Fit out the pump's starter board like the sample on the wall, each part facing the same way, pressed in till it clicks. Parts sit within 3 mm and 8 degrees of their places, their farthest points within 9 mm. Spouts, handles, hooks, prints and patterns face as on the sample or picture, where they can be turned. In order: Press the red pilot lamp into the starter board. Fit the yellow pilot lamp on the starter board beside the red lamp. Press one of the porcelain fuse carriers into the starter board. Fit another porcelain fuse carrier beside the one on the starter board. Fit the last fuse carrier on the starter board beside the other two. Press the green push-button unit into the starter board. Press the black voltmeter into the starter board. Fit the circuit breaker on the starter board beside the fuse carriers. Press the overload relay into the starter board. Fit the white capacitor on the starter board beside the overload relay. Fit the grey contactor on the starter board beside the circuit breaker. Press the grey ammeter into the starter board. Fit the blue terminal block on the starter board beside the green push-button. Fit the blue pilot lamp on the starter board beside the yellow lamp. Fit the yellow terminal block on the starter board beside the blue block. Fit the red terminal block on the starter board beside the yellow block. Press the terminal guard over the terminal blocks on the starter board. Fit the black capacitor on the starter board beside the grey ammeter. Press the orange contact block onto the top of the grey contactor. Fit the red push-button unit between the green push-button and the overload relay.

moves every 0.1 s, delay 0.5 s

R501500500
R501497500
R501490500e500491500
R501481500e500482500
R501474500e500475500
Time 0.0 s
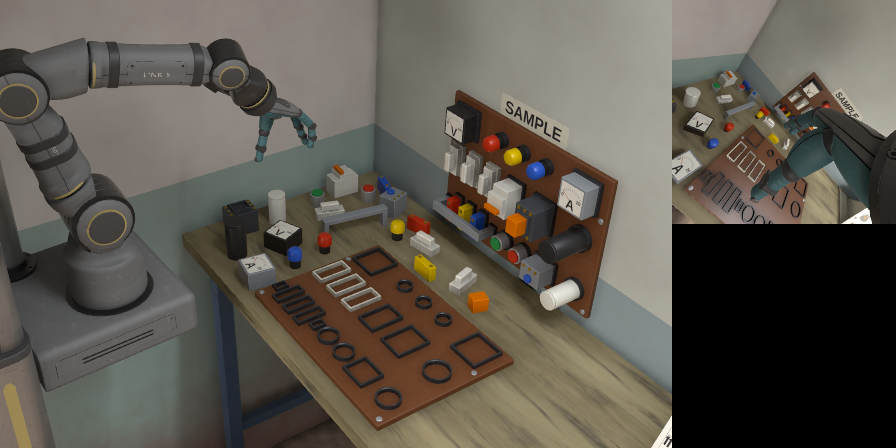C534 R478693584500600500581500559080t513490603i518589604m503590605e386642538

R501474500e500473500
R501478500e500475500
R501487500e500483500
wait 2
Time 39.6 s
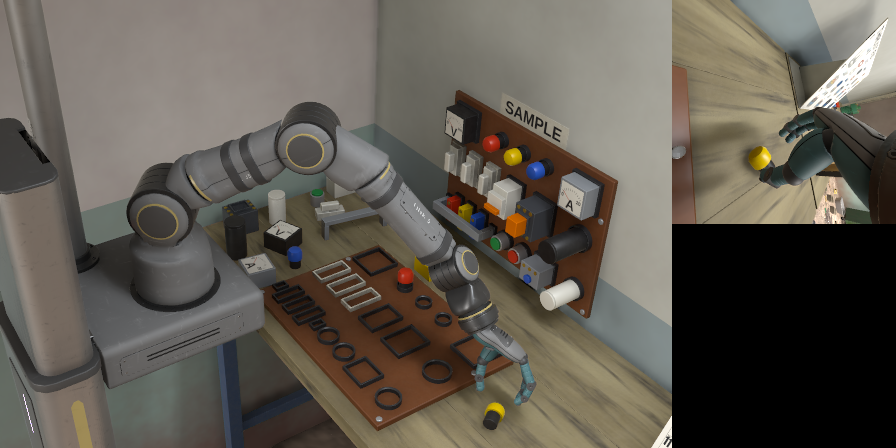C534 R568761506487594470592500461051t512507604i518570606m503571605e491661535

R503503507482499508500
R502505504488499505500
R500505500
hold
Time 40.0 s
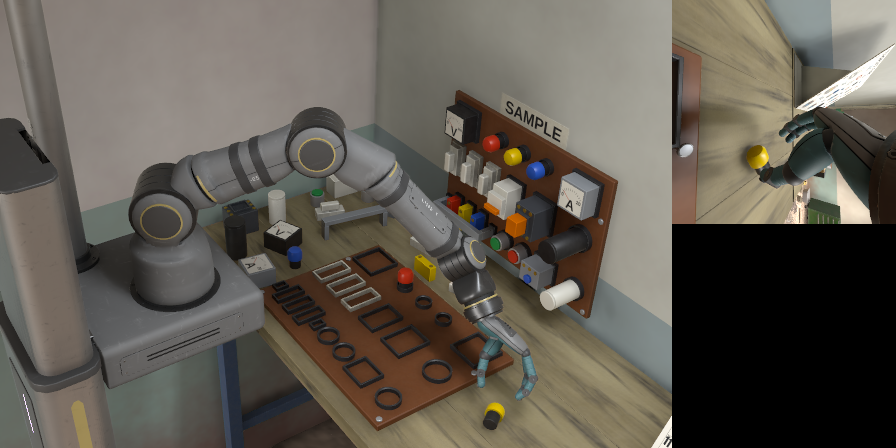C534 R568760508479584450592500461051t512507604i518571606m503571605e494667541

hold
hold
R500500500
hold
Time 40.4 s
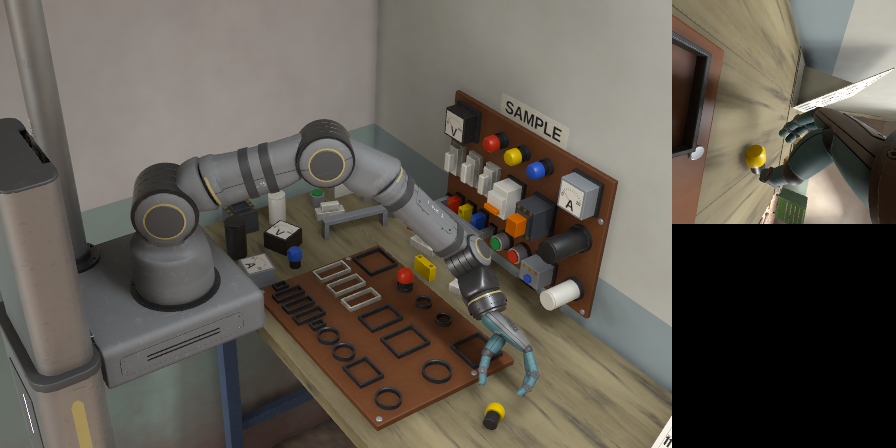C534 R569761509473571435592500462051t512507604i518571606m503571605e497675547

hold
R500500499
hold
hold
R500500500
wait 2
R500496502499501500500
R500492503498502501500
R501489505497502501500
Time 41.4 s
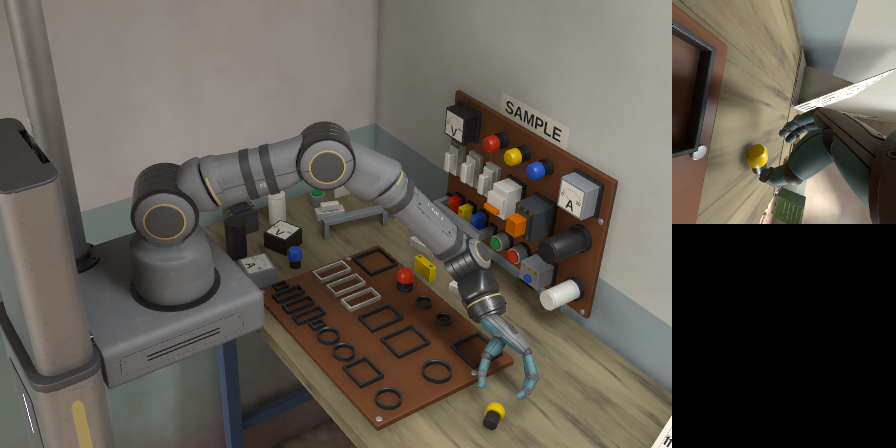C534 R569762509473571435593500462051t512507604i518571606m503571605e497676547

R501489506497502501500
R500494503498502501500
R499499499
hold
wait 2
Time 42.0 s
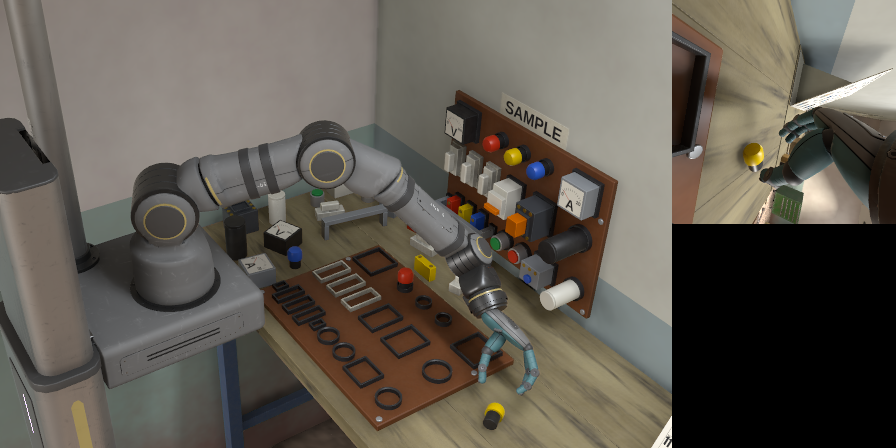C534 R569759510471569433592500460051t512507604i518571606m503571605e497675548

hold
R498506495499500501500t500506500i500496500m500495500
R495512489498500501500
R492518484497500501500i500496500m500495500
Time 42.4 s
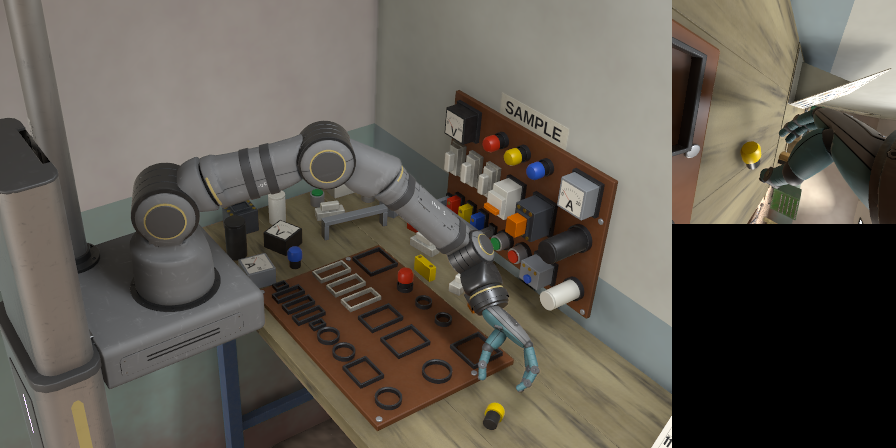C534 R569759510470568433591500459051t512507604i518571606m503571605e497676548

R491519482t500504500i500495500m500495500
R493516484t500504500i500495500m500495500
R494512487t500504500i500494500m500495500
R497507492t500504500i500494500m500494500
Rt500504500i500494500m500494500
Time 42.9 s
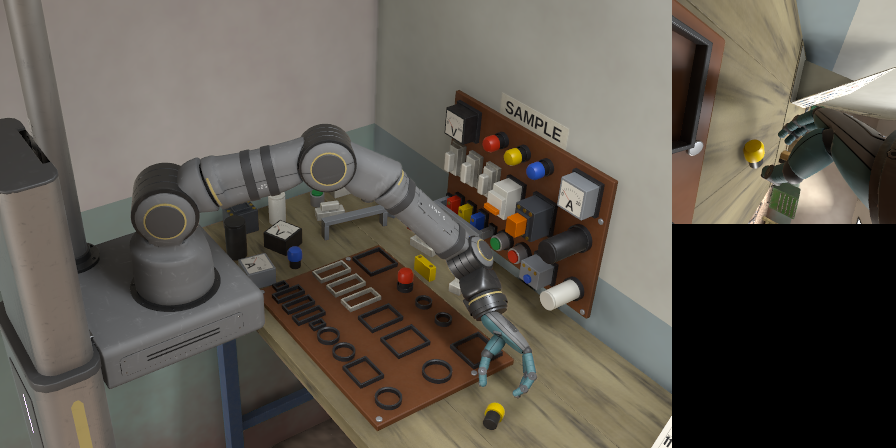C534 R568761508469567432591500459042t512512605i518567606m503567606e497677548

Rt500504500i500494500m500494500
Rt500504500m500494500
Rt500505500i500500499m500494500
Rt500505500m500494500
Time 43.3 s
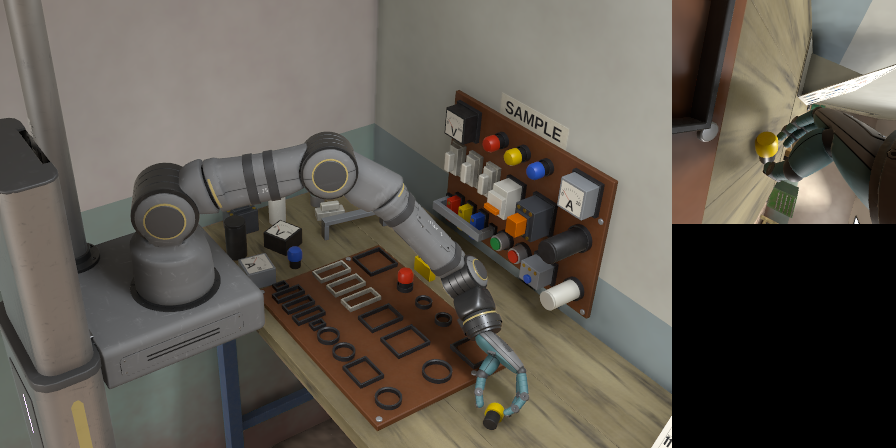C534 R565767503469566431591500459032t513516605i518561606m503561606e498680547

Rt500505500m500494500
Rt500499500m500494500
R500500500i500501501m500494500
Rt501501499i500501500
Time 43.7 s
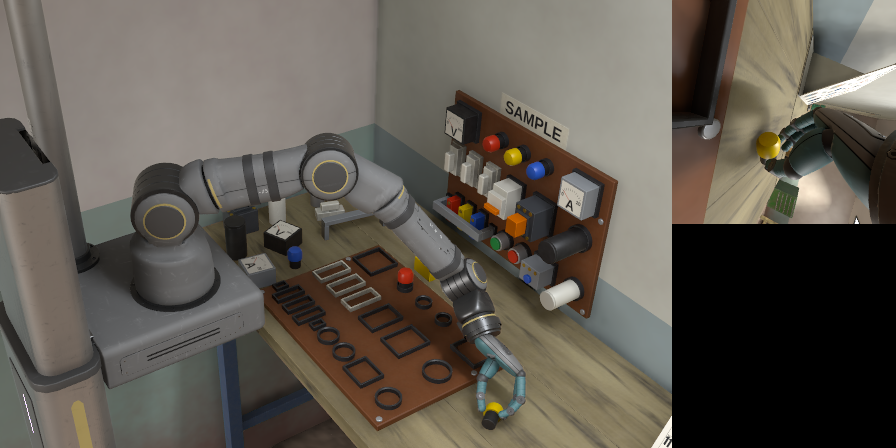C534 R565767502469566431591500459022t513520605i518556606m503554606e498680547

Rt501510498i500496499m500498498
Rt501515496i499492498m500498497
Rt501516496i499491498m500497498
Rt502511497m500499499
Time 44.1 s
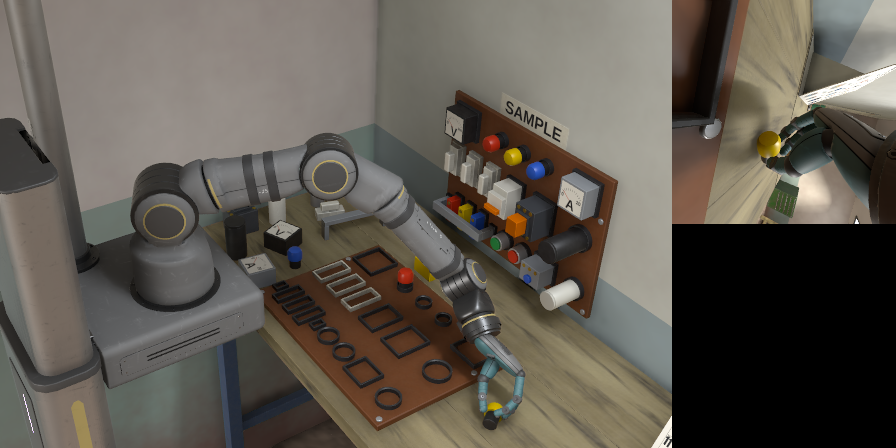C534 R565767502469566431591500459017t512523605i518558605m503547606e498680547

Rt502508498i500491498
Rt503508498i500489497m500499500
hold
hold
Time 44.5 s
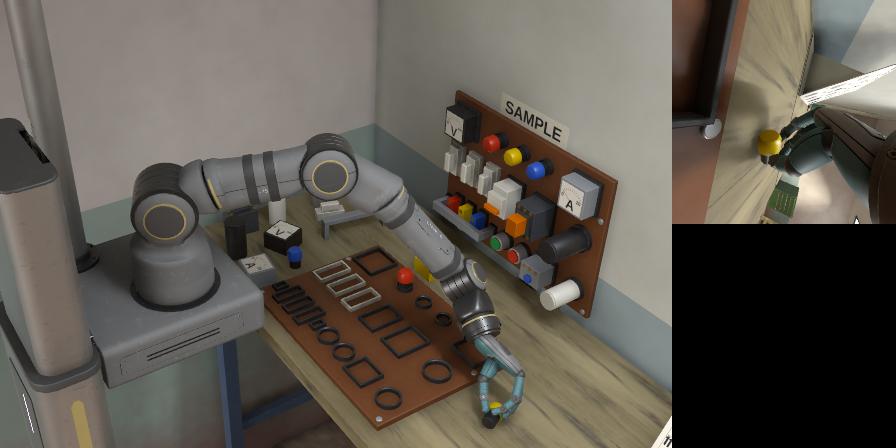C534 R565767502469566431591500459009t512529603i518558605m503542603e498680547

Rt502507498i500492498
Rt501503500i500497500
Rt500499500i500501500m500501500
Rt500499500i500501500m500502500
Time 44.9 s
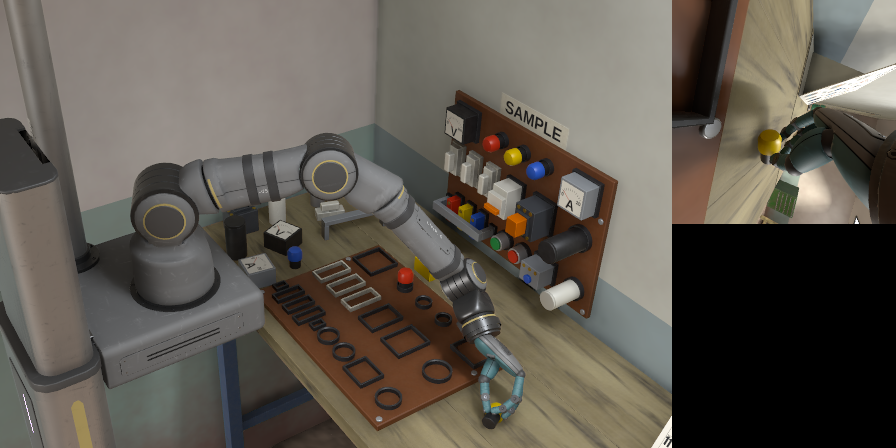C534 R565767502469566431591500459008t512529604i518558605m503542603e498680547

Rt500498500i500502500m500503500
Rt500498500i500502500m500504500
Rt501494500i500506500m500508501
Rt501487500i500511500m500517501
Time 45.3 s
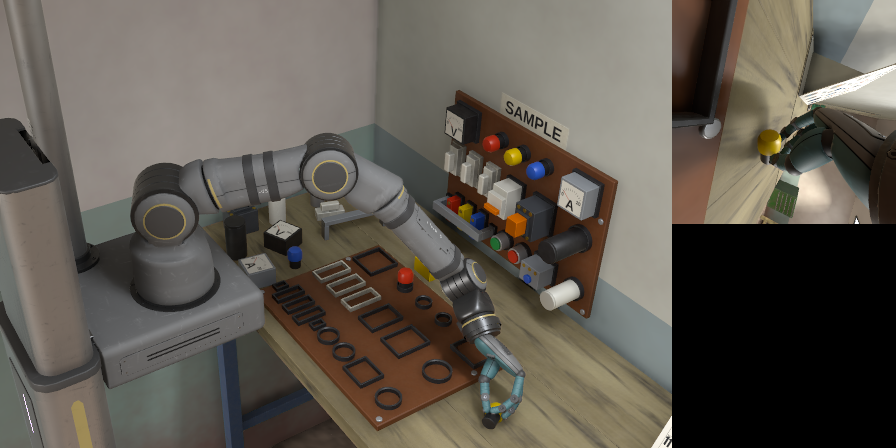C534 R565767502469566431591500459009t511528604i518558606m503541603e498680547

Rt501483500i500515500m500520502
Ri500511500
Ri500504499m500512500
Ri500499500
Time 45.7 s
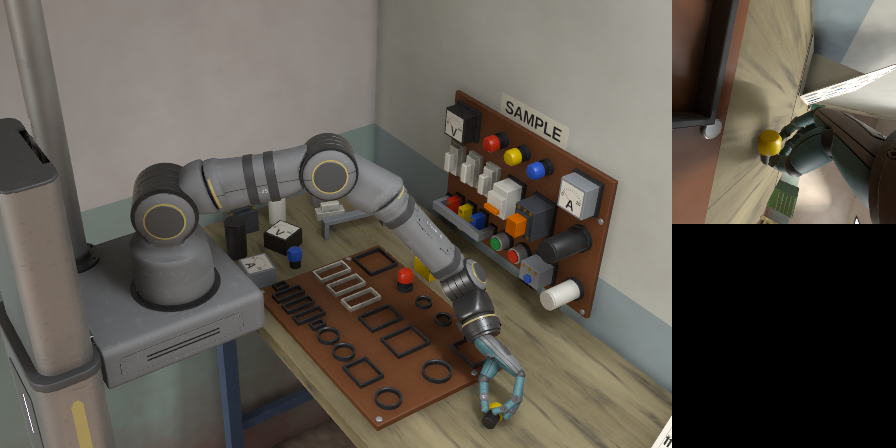C534 R565767502469566431591500459016t511525604i518562605m503546603e498680547

Ri500497500m500505500
Ri500496500
hold
hold
